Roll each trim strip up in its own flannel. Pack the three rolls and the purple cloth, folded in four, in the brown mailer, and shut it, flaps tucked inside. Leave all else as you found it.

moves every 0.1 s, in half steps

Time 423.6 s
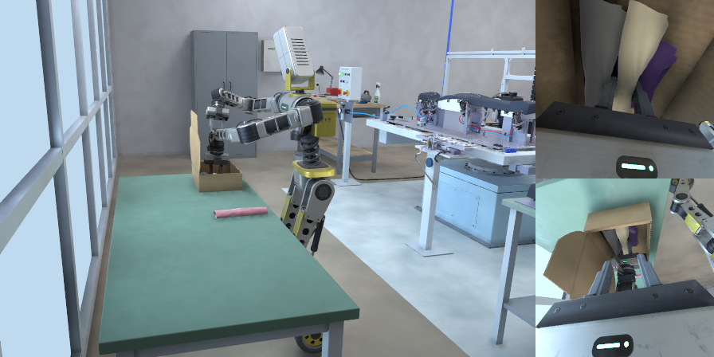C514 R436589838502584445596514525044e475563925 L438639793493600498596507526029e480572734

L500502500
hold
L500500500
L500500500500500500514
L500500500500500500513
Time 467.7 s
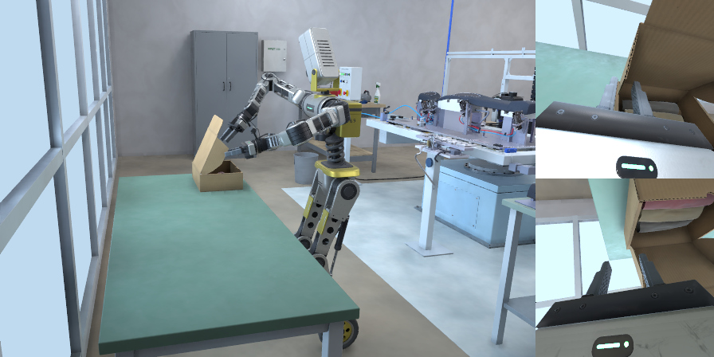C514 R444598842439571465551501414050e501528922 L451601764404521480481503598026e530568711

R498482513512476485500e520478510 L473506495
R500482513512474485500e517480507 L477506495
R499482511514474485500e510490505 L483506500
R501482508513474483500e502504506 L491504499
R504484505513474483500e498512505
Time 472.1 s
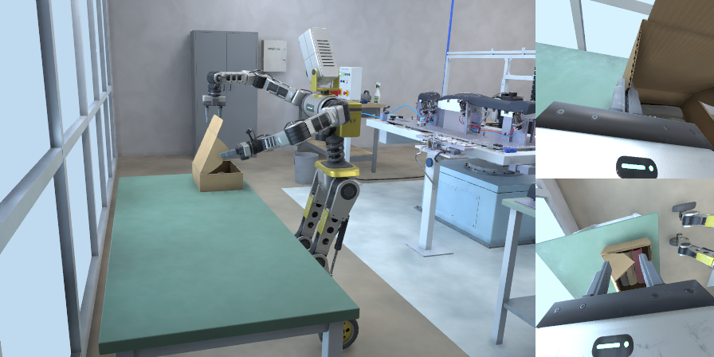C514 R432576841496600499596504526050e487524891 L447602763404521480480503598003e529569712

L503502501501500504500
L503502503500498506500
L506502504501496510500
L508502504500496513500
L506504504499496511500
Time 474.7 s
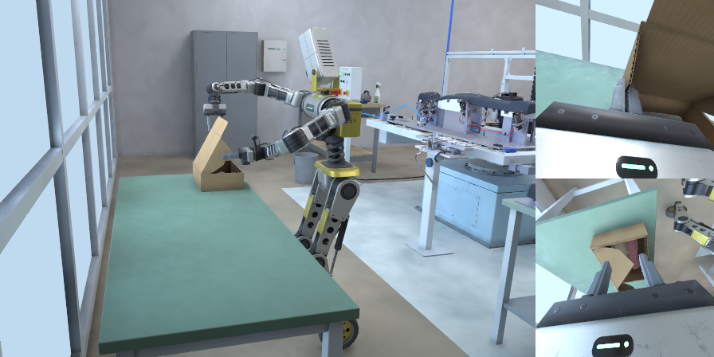C514 R434588845508593464597502526050e488535906 L449603765404504474474500596003e528577716

R510534499469500490500
R509534497471500489500
R511534494476500491500
R514536491481500494500
R517538482484500495500
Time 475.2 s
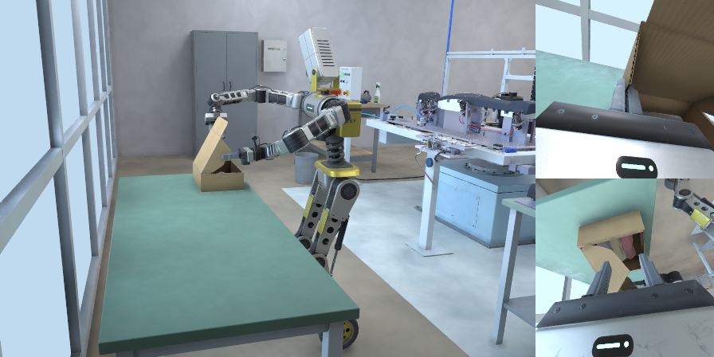C514 R438597843515581444597500525050e489546913 L449603765404504474474500596003e528577716

R518538473486500496500
R517532469490500497500
R512524468493500498500e496506493
R509514471496500499500e496504493
R506508475e495502491
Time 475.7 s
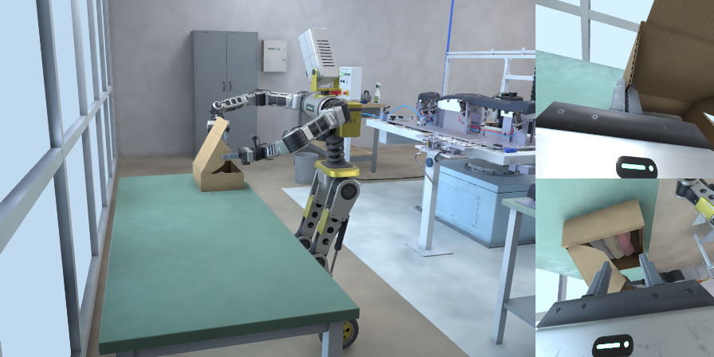C514 R441604835516577438597500525050e489550913 L449603765404504474474500596003e528577716

R507506478
R506504479
R503502484
R502502489
R502500493
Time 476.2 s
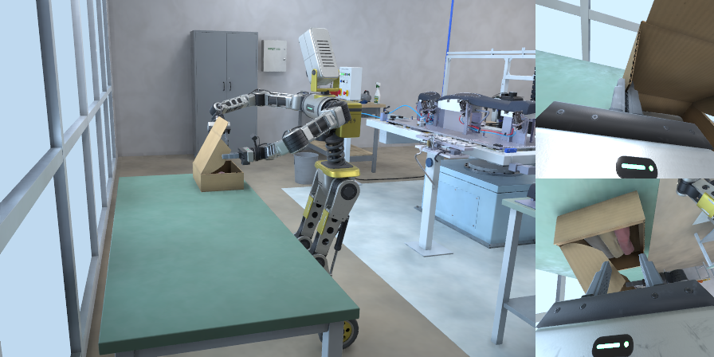C514 R442604831516577438597500525050e488550911 L449603765404504474474500596003e528577716

hold
hold
hold
L500504500500500500500
L503506501501500502500
L504508501499500504500
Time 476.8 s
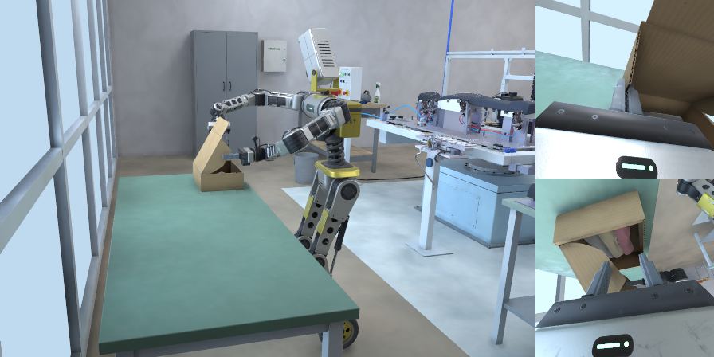C514 R443604831516577438597500525050e488550911 L450604765404502474474500596003e528577717

L504510501498500507500
L504510501498500507500
L504510501500500506500
L504510501499500504500
L504510501498500505500
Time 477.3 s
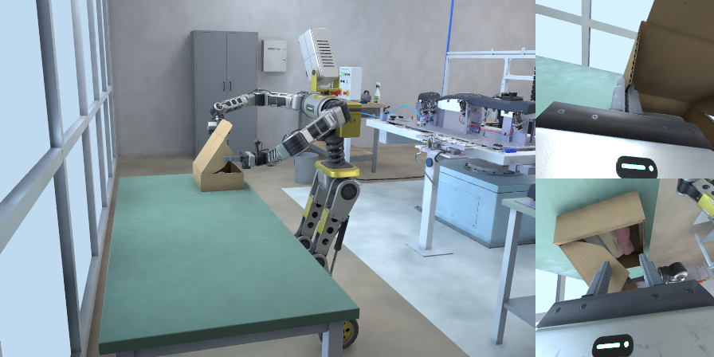C514 R442604831516577438597500525050e488550911 L451606765404494474474500596003e528580718

L504512501498500507500
L504512501500500506500
L504510501500500506500e498504507
L504510501499500504500
L503508501499500503500
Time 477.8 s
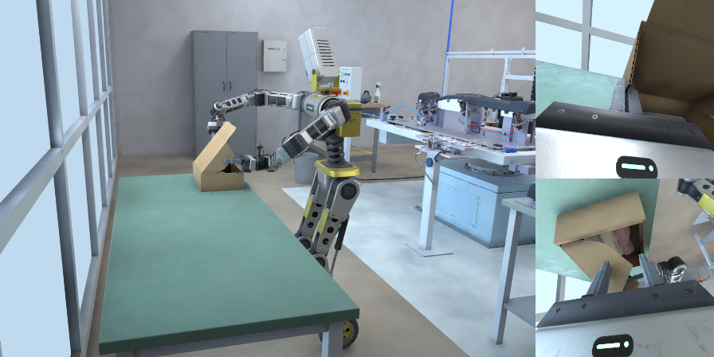C514 R442604831516577438597500525050e488550911 L452608766404487474474500596003e528583720

hold
hold
hold
R501502497 L500504500501500497506
R502504499 L502506499
R504508501 L503506501
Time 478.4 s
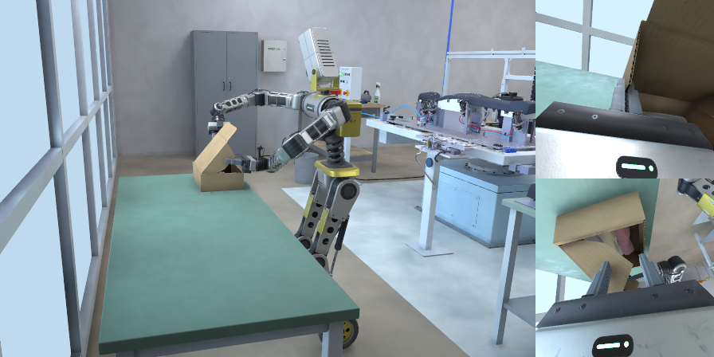C514 R443605831516577438597500525050e488550911 L452609766404486474474500596003e528583720

R506510500 L503508501
R506510500 L504508501
R506510500 L504508501
R506510500 L504508501
R506510500 L504510501
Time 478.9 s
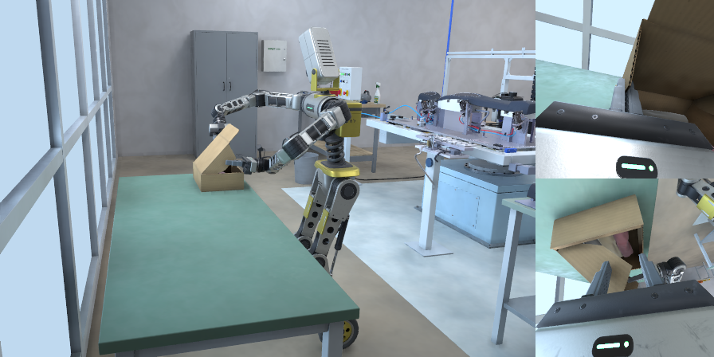C514 R444607831516577438597500525050e488551912 L453610766404486474474500596003e528584720

R504510501 L503510501
R504510501 L503510501
R507510502 L503508501
R507510502 L503508501
R504510501 L504508501
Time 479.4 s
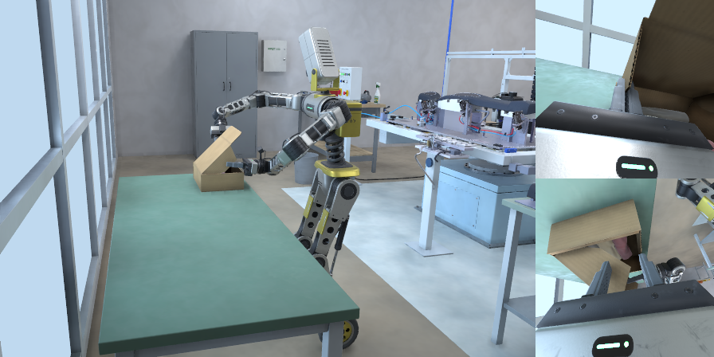C514 R446610832516577438597500525050e489552913 L454612766404487474473500596003e528585721

R504510499 L504508501
R504510499 L503508501
hold
hold
R499500503
